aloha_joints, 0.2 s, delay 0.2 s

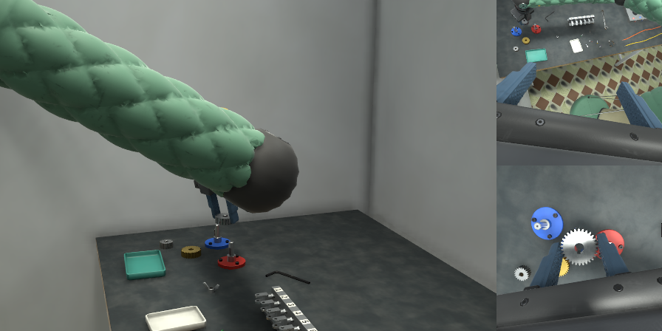R joints 44 45 -55 90 -134 80 -122, 846 -354 101, 24 -9 -97, -36 -93 0, 47. L joints 151 45 -126 144 -51 25 -3, 451 8 638, 11 -67 -73, -98 -20 4, 110. Torso joints 919. Camera -383 -874 530, 91 34 -23, 35 -94 -1
[2.632, 0.785, -2.206, 2.505, -0.885, 0.438, -0.051, 1.00, 0.760, 0.782, -0.964, 1.579, -2.339, 1.399, -2.126, 0.43, 0.919]

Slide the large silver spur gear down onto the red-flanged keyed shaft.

[2.631, 0.785, -2.205, 2.504, -0.885, 0.439, -0.051, 1.00, 0.735, 0.872, -0.976, 1.642, -2.252, 1.303, -2.421, 0.30, 0.919]
